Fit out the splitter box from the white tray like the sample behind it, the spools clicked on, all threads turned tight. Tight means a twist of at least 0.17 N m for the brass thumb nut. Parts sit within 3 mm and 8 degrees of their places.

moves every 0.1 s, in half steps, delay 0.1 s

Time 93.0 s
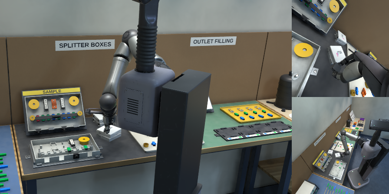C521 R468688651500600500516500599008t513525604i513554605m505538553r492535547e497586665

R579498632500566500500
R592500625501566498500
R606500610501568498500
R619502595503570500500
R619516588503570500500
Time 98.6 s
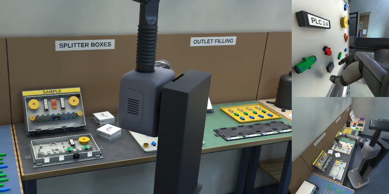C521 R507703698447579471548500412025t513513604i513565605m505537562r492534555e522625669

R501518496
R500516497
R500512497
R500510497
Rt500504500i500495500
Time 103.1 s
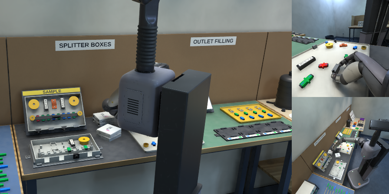C521 R506706696569562537547500412013t513520604i513554605m506538553r492535548e501629667

Rt500504499i500497499
Rt500499500i500499500
Rt500498500i500501500
Rt500497500i500503500
R500496500t500497500i500504500
R500494500t500494500i500509500m500499502r500499502
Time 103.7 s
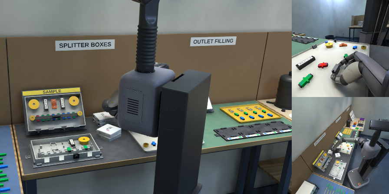C521 R505706696569562537547500412018t513517604i513557605m506538553r492535548e501629667

R501488498t500497500m500499505r500499504
R500482497t500498500m500498506r500498505
R500476497m500499506r500499505
R501472498m500500505r500500504
R501470498494494501500
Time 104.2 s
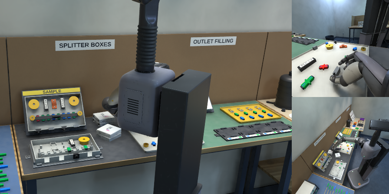C521 R505703696569562537547500412024t512514604i512565605m506536561r492534554e503626668

R502468497488482503500
R504468495477466507500r500500501
R505472494467450509500
R507472495457436512500
R508472496450422514500
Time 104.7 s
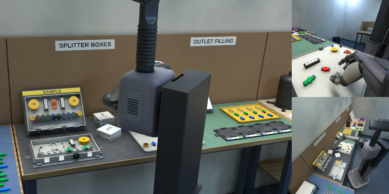C521 R506697696555572542569489429024t512514604i512565605m506536562r492534555e511619671

R510470497443414516500
R510470497439408518500
R510470497437406519500
R508470499439408518500
R506472499443412516500
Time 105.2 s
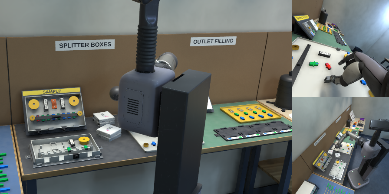C521 R507692696518594529598483494024t512514604i512565605m506536562r492534555e534613669

R504474501448420514500
R504478501456432511500
R504484501464444510500e561508469
R502488501477460507500
R500492500486478504500
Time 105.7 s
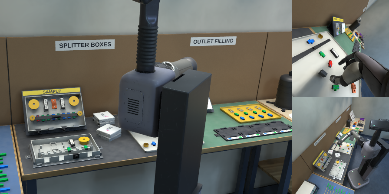C521 R507688695501600502590498544024t512514604i512565605m506536562r492534555e551615661

R498496499
hold
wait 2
Rt500499501i500502501m499500501
Rt500494501i501508501m499501510
Rt500486501i504515501m498512529
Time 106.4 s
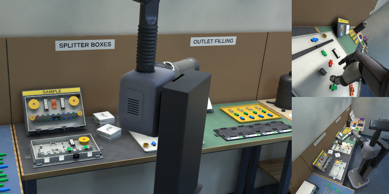C521 R507688695500600500588500547027t512512605i513568606m505536565r492534555e552615661

Rt500480500i505519499m499537540
Rt500481498i505515498m500549532
Ri504510498m501542515
Rm502524502
Rm501509499
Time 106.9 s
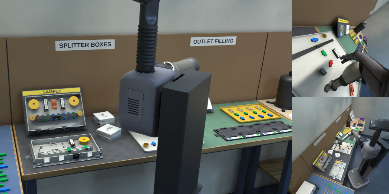C521 R507688695500600500588500547081t512490603i519589604m505587606r492534555e552615661

Ri501500500
hold
R498498499500502500500t500513501i500492501m500492500
R498500499500504500500t500517501i500486501m500488500
R497514500500506500500i500486501m500488500
R496540499500510500500t500512500i500489500m500488500
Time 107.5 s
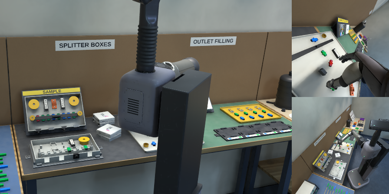C521 R507688696500600500589500546061t512504604i520576606m505579605r492534555e551615661

R496556499500510500500t500514500i500489500m500488500
R497556498t500514500i500489500m500488500
R498542499t500506500i500489500m500488500
R500526497t500503500i500495500m500493500
R498514499t500502500i500495500m500495500
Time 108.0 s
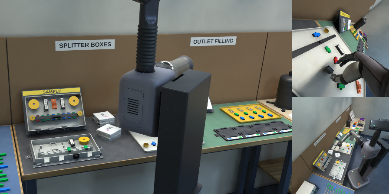C521 R507698696500600500591500542032t512517604i520561606m505562605r492534555e545614665

R500506497t500503500m500496500
Ri500497499m500498499
Ri500499500m500498500
Rt501503499i500497499m500498499
Rt501500500i500501500m500501500
Rt500499500i500501500m500500501
Rt500499501i500501501m500500501
R497500500
R498502503500498500500
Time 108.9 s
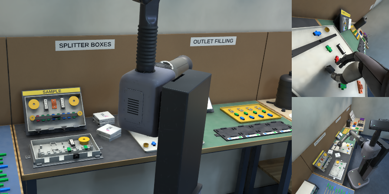C521 R507699695500600500591500542026t513520605i520559606m505558606r492534555e544614665

R497506508501496498500
R498512509501496498500
R497518508500496500500
R498522503
R497522500t500506500i500494500m500495500
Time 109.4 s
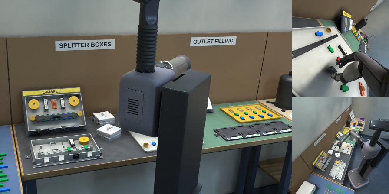C521 R506702697500600500590500544025t513521605i520558606m505558606r492534555e542614666

R500518500t500507500i500493500m500494500
R498512499i500493500m500494500
Rt500506499i500493499m500494499
Rt500506499i500493499m500494499
Ri500493500m500495500
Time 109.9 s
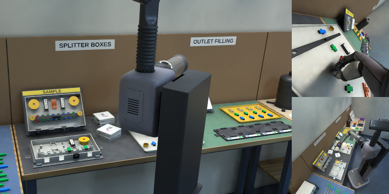C521 R506705697500600500590500544009t513528605i520549606m505550605r492534555e539614667

Rt500502499i500499499m500500499
Rt500508497i499497498m500498498r500500499
R500496497t501513495i498496497m500496497r500500497
R500474497t502514496i499494498m500495498
R495448493500498500500t502512496
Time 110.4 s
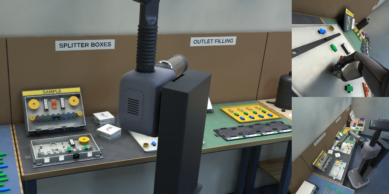C521 R506705697500600500590500544007t513530604i520548605m505549605r492534554e540614666

R481420472500486500500r500500498
R464408446501472498500i498493497m499494497r500500498
R436422416501454498500r500500498
R413448397501440498500
R385474403500434500500m500495498r500500498
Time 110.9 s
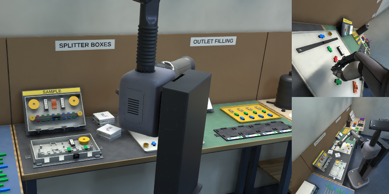C521 R499689688500600500580500560006t513530604i520548605m505549604r492534551e546614664

R367490417500432500500
R357496422500434500500
R361500415498438499500r500501498e365484528
R376500396497440500500
R394498377499442502500
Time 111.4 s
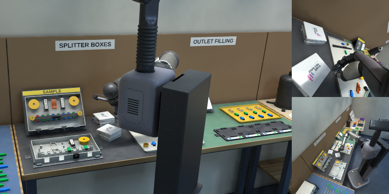C521 R471688670501600500543499590006t513530604i520548605m505549605r492534548e521610671

R415498360499440502500
R429498351500440500500r500501499
R446500347500438500500
R458500344500436500500
R470506348499434502500
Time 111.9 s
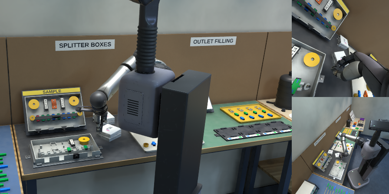C521 R454688640500600501500499600006t513530604i520548605m505549605r492536547e491610667

R480516361497436500500e403540451
R487532400497452500500e436548462
R492544440498470499500
R494540475500486500500
R497526490
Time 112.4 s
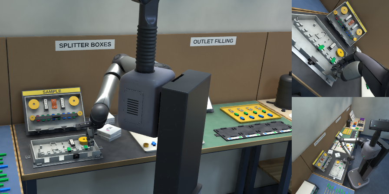C521 R450693617500600500464500593006t513530604i520548605m505549605r492536547e476617659

R500512497
hold
hold
hold
R498504499500502500500
R498506499502504501500
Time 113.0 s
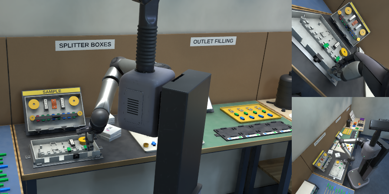C521 R450696617500600500463500593006t513530604i520548605m505549605r492536547e476618659

R497508498502504501500
R498508496502504501500
R500508497
R501506498
hold
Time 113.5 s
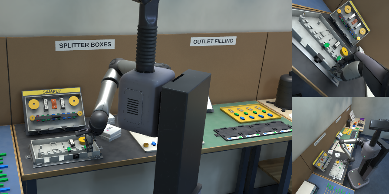C521 R449698617499600501465499594006t513530604i520548605m505549605r492536547e475620658

R497502500
R497500498
hold
R499500494
R501500496
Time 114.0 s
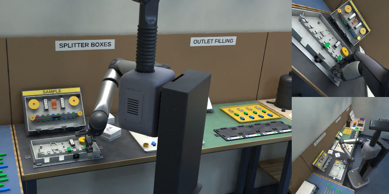C521 R449698617500600501465499594006t513530604i520548605m505549605r492536547e475620658

R502500497
R503500500
R502500501
R499500502
R496500499
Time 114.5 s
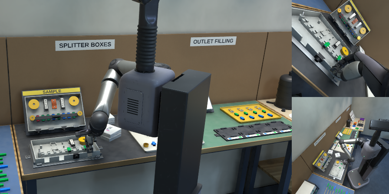C521 R449698617499600501465499594006t513530604i520548605m505549605r492536547e475620658

R495500496
R499500494
hold
R502502497
R501502498
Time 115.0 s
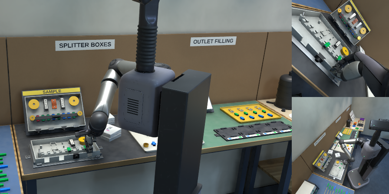C521 R449699617499600501465499594006t513530604i520549605m505549605r492536547e474620658

R500502500
hold
hold
hold
R500508497
R500516497
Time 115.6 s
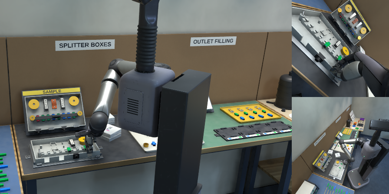C521 R449699617499600501465499594006t513530604i520548605m505549605r492536547e475621658

R500522497
R501522498t501508497i499495498m500496498
R501516498t500503499i500498499m500499499
Rt500499500i500501500m500501500
R500504497t500498500i500502500m500502500
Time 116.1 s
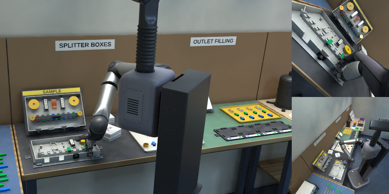C521 R449703617499600501465499594008t513529604i520549605m506549604r492536547e474623657

Rt500497500i500504500m500504500
Rt500497500i500504500m500504500
Ri500504500r500500501
Rt500498500r500499504
Rt500498500r500498506
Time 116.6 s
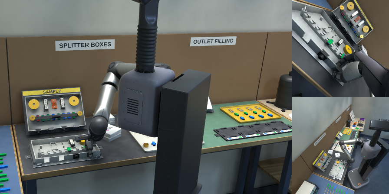C521 R449704617499600501465499594016t513525604i520554605m505554605r492536548e474623657

R500484500r500498506
R500460500502502501500r500499505
R508434509502514501500
R520414523500534500500e520442523
R532420543500556500500t500491500i500509500m500510500e523428523
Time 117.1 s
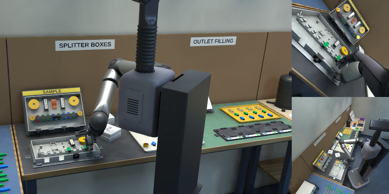C521 R450695618499600501472499596018t512524604i520555605m505554605r492534555e476618659

R535444561500572500500t500482500i500518500m500518500
R540472578500584500500t500480500i500520500m500520500
R543490591500588500500t500486500m500513500
R550496607500590500500i500506500
R563498620500588500500
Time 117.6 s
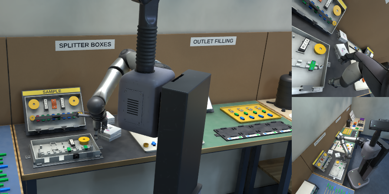C521 R458687633499600501524499597058t512504604i520575605m506575605r492534555e485610665

R577500628500586500500
R590500628500582500500
R606500618500576500500
R623498603500570500500
R636498583500566500500
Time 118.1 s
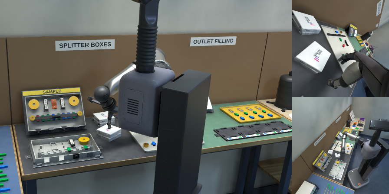C521 R479687662499600500579500561060t512503604i520576605m506576605r492534555e521610671

R644500564500564500500
R650500543500566500500
R655500527501568498500
R659500509501572498500
R661500490498578499500e625504401
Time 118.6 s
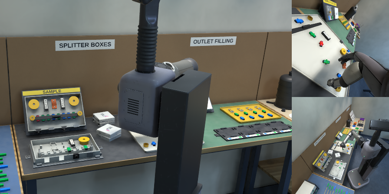C521 R511687671499600500599501516060t512503604i520576605m506576605r492534555e556617657

R655500488498584499500e600474411
R645498498500588497500e571448431
R627508520501586498500e542456454
R613528541501580498500
R588546544501564498500
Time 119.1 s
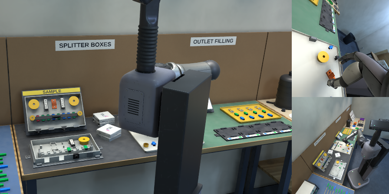C521 R542689673499600500589501455060t512503604i520576605m506576605r492534555e571611643

R558556533500544497500
R529550518501524498500
R511534506
R502518501
R498508499500500500500
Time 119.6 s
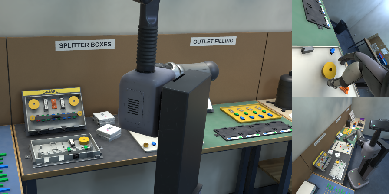C521 R550699677500600500578500438060t512503604i520576605m506576605r492534555e570613645

hold
hold
hold
R500502503
R502506507
R502516507
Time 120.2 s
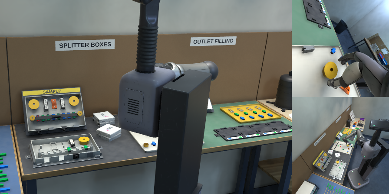C521 R550700678500600500578500438060t512503604i520576605m506576605r492534555e569614646

R501524506
R500528503
R500528500
R498522499
R498516499t500506500i500496500m500496500
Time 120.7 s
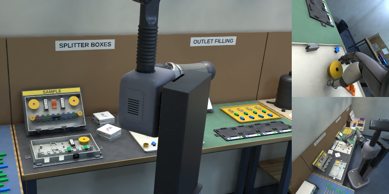C521 R550705679500600500579500438060t512503604i520576605m506576605r492534555e567615648

R498508499m500495500
Rt500506500i500496500m500495500
Rt500505500i500496500m500495500
Rt500505500i500495500m500495500
Rt500505500m500495500
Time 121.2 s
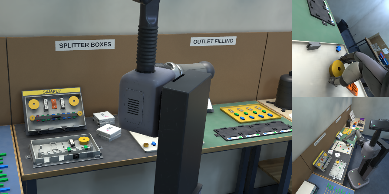C521 R550707679500600500578500438046t513511604i520570605m506568605r492534555e566615649

R498500499t500504500i500495500m500495500
Rt500504500i500495500m500496500
R498496499t500504500i500495500m500498500
R497476498t500499500i500498500m500501500
R492450497t500504500m500498500
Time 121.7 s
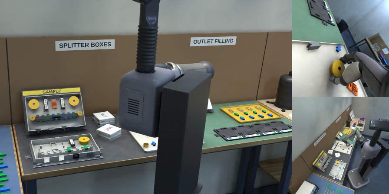C521 R550706679500600500579500438039t512513605i520565606m506565605r492534555e566615648

R473422492500506500500t501509499i500496499m500496499r500500498
R447406483500512500500t501512498i500495499m500495499
R411414470500520500500t501509499r500500497
R382434462500526497500t501509498
R361462456498530499500t501510498i499494499m499494498r500500498
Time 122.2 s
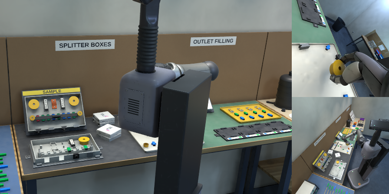C521 R538690675500600500572501431037t513515604i520564605m506564605r492534552e568614646

R351482453498530499500t501511498m499494499r500500498
R349494451500532500500t501512498i499492499m500493499r500500498
R349496449500534500500i499493499r500500498
R349498449500534500500r500500498
R349498449499534502500
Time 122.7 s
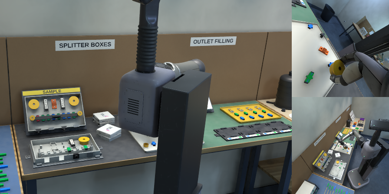C521 R506687665500600501554500416036t513515604i520564605m506564605r492534549e553615660

R348500450499534502500
R348500450499534502500t500512498r500501499
R346500449500534500500
R346500449500534500500
R346500449500534503500
